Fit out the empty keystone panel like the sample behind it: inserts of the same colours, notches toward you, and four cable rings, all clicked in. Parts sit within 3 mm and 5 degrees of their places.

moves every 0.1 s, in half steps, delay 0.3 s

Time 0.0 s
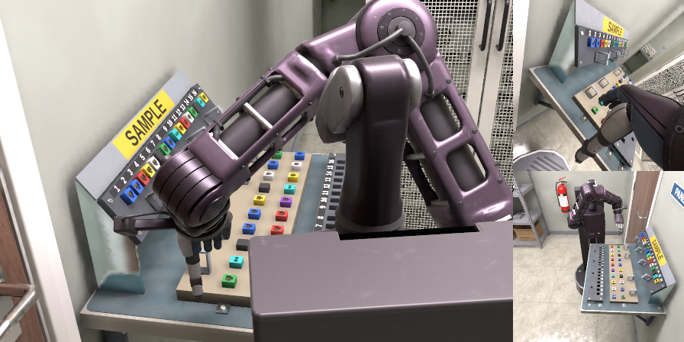C528 R480618402500600500495500600081t513490603i518589604m503590605r489590602l476588586e538546405

hold
R500496500
R500486500e500486500
R500472500e500472500
R498462501e500460500
R500452500e502456499
R500448500e504454499
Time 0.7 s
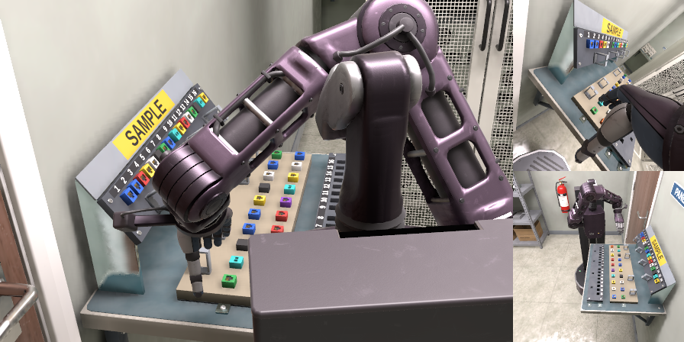C528 R480615402500600500495500600081t513490603i518589604m503590605r489590602l476588586e538545405

R500452500e502456499
R500458500e500458500
R500460500e498458501
R500456500e500458500
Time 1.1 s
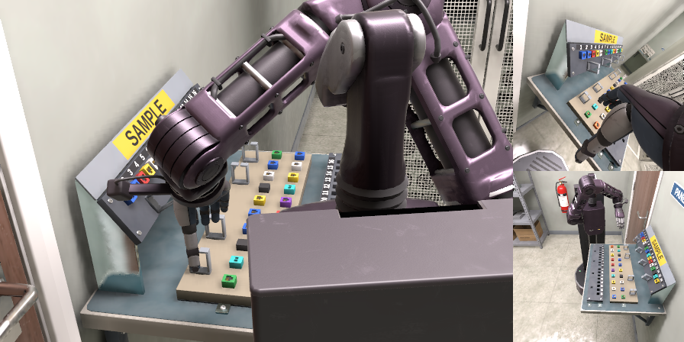C528 R480605402500600500495500600081t513490603i518589604m503590605r489590602l476588586e538536405

R500456500e500458500
R500458500e500458500
R500460500e498458501
R498460501e498458501
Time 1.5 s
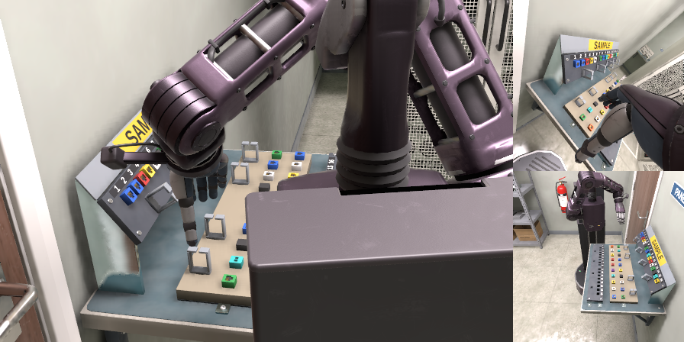C528 R480596402500600500495500600081t513490603i518589604m503590605r489590602l476588586e538527405

R498460501e498458501
R500460500e500458500
R500466500e498460501
R500476500e496466499
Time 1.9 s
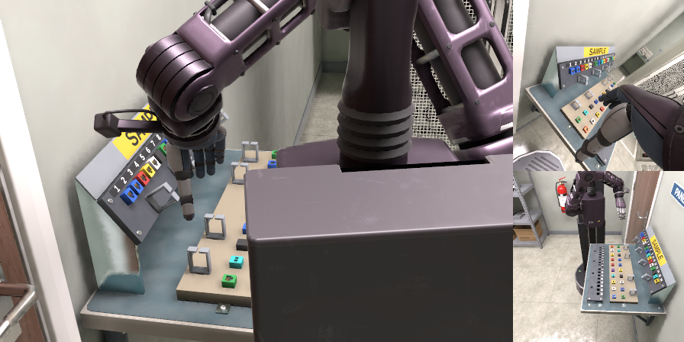C528 R480587402500600500495500600081t513490603i518589604m503590605r489590602l476588586e538518405

hold
hold
hold
hold
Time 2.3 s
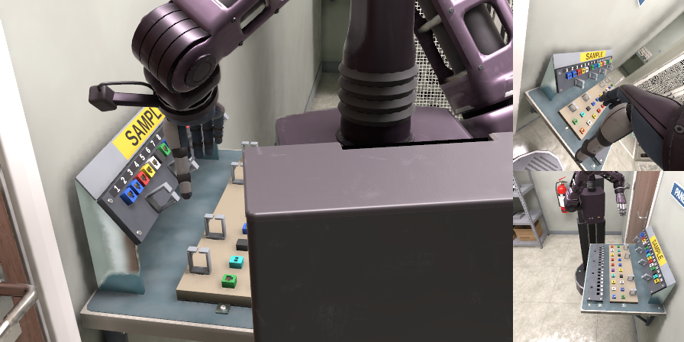C528 R480581402500600500495500600081t513490603i518589604m503590605r489590602l476588586e538509405

hold
hold
B499497504
B499492511
B498486520
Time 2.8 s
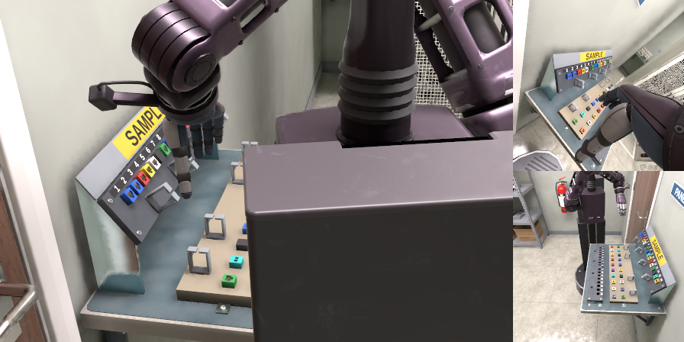C528 R480581402500600500495500600081t513490603i518589604m503590605r489590602l476588586e538509405

B497480527
B496474535
B496468542
B495463549
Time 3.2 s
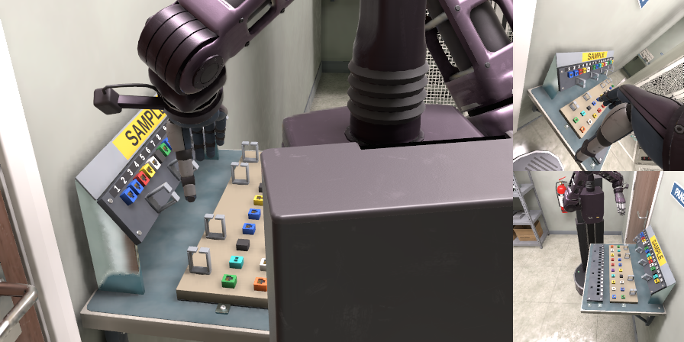C528 R482581400500600500491500600081t513490603i518589604m503590605r489590602l476588586e539509405

B495458556
B494455561
B494451567
B494447571
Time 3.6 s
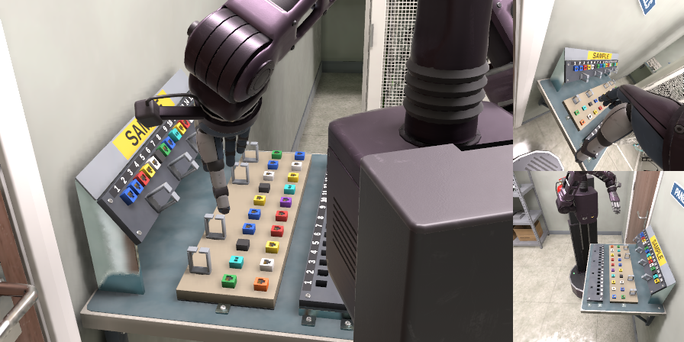C528 R491581392500600500478500598081t513490603i518589604m503590605r489590602l476588586e546509405

B494444575
B494441579
B494439581
B494438583
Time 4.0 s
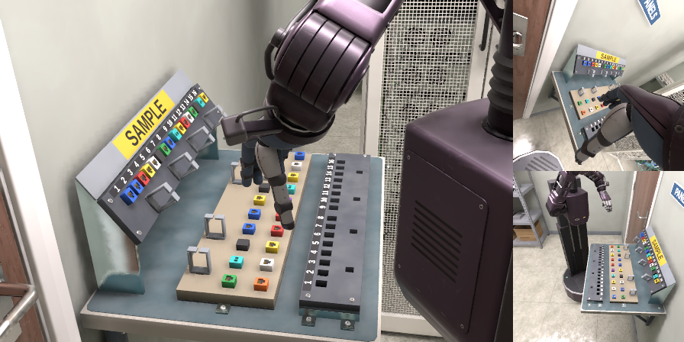C528 R506581383500600500459500591081t513490603i518589604m503590605r489590602l476588586e557509406

B494439583
B494438583
B494438584
B494440581
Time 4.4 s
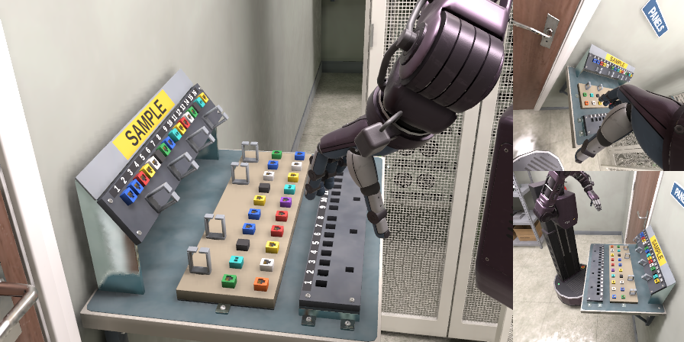C528 R527581376500600500438500578081t513490603i518589604m503590605r489590602l476588586e570509411

B494441579
B494443576
B494446573
B494450568
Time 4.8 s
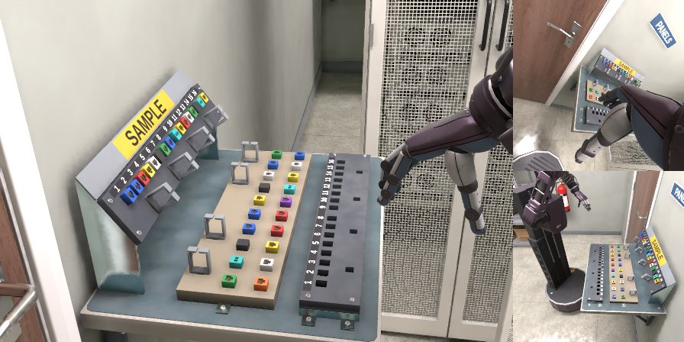C528 R548581375500600500420500561081t513490603i518589604m503590605r489590602l476588586e581509419

B495453563
B495456559
B495461552
B495467545
